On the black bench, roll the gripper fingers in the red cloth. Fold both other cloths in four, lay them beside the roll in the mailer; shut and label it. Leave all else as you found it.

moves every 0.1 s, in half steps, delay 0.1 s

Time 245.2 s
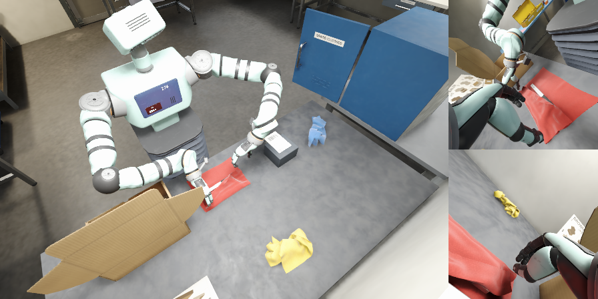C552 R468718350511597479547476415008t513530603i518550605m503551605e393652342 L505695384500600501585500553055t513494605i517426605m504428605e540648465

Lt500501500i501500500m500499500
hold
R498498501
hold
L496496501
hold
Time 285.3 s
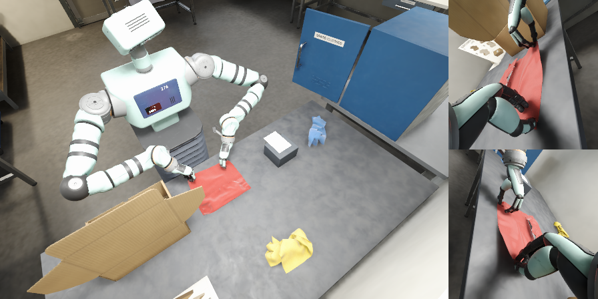C552 R443720380500600500598500478000t513536603i518547604m503548604e367654337 L484727404500600498523502597025t513477604i518440605m504440605e532674488

Lt500510501
Lt500504501i500502500m500501500
Lt500497500
Lt501489498i500506499m500504499
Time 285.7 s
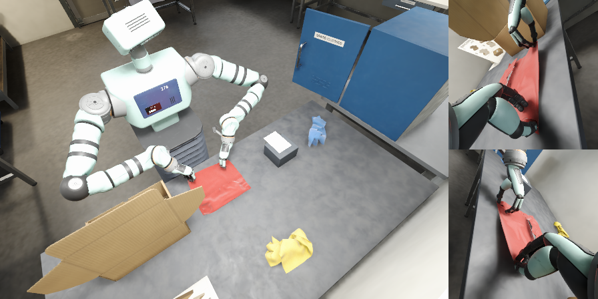C552 R443720380500600500598500478000t513536603i518547604m503548604e367654337 L484727404500600498523502597030t513481604i518439605m503439605e532674488

L500504500t502483496i500509498m500505499
Lt502482495i500510497m500506498
Lt501485496i500509498m500506499
Lt500495499i500505499
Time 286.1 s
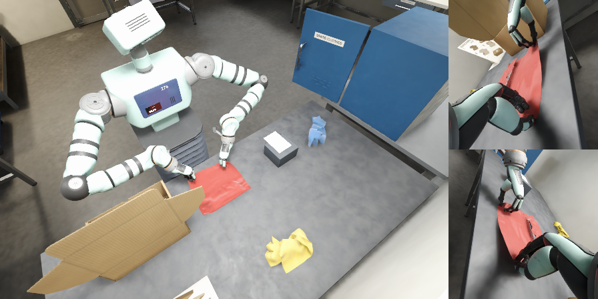C552 R443720380500600500598500478000t513536603i518547604m503548604e367654337 L484728404500600498523502597006t514465601i518449603m504444603e532674488

L498498501t499502502i500500501m500501501
Lt499505502m500501501
Lt499505502i500498501
Lt500507502i500497501m500499501
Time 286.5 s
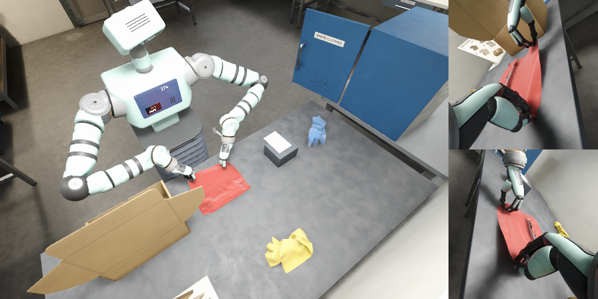C552 R443720380500600500598500478000t513536603i518547604m503548604e367654337 L484728404500600498523502597003t514464601i518450603m503446604e532674488

Lt500508502i500497501m500500501
L499500498t500509502i500496501
Lt499505502i500496501m500498501
Lt500496500i500501500m500501500
